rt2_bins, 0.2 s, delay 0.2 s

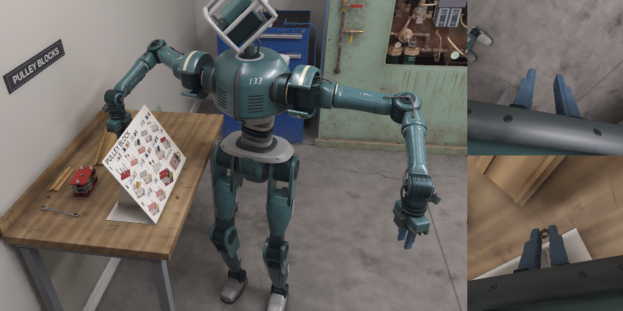R 159 -540 102, 0 0 -100, -100 5 0, 12. L 309 622 100, 0 0 -100, 80 60 0, 26. Base. Camera 1339 565 1042, -75 -37 -56, -42 91 -4

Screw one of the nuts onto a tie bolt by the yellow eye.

0 163 121 128 129 129 176 234 128 128 128 128 128 128 194 128 128 128
